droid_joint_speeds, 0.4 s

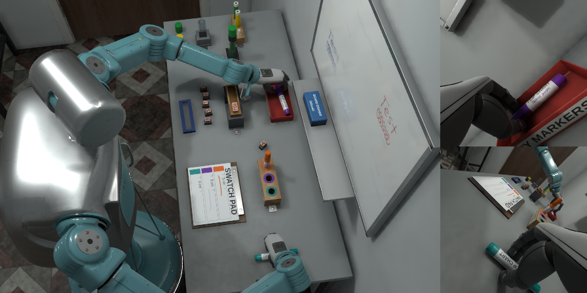R joints 66 40 -63 72 101 -70 -74, 537 -200 16, 0 3 -100, -4 100 3, 30, tips 15 24 125, 21 70 126, 4 69 126. L joints 59 51 -65 79 14 -39 62, 668 388 25, 31 12 -94, -94 -11 -33, 12, tips 15 -33 124, 21 -60 125, 4 -60 125. Torso joints 227. Base. Camera 375 -581 1326, 4 51 -86, 99 -12 -3

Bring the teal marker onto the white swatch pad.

[0.01, -0.01, 0.00, -0.01, 0.00, -0.01, 0.00, 0.83, 0.001, 0.018, 0.000, 0.000, -0.021, 0.000, 0.000, -0.018, 0.000, 0.00, 0.00, 0.00, 0.00, 0.00, 0.00, 0.00, 1.00, 0.000, 0.000, 0.000, 0.000, 0.000, 0.000, 0.000, 0.000, 0.000, 0.000, 0.000, 0.000, 0.000]
